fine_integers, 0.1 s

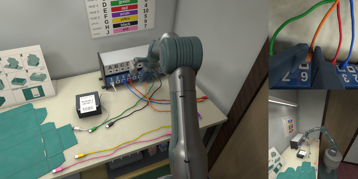R 707 -43 60, 25 23 -94, -13 97 20, 11. Base. Camera -94 175 724, 73 -15 -67, -22 -97 -2
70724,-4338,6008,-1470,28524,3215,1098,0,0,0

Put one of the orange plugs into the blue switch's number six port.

71652,-4256,5585,-1380,28475,3265,588,11,-1,3
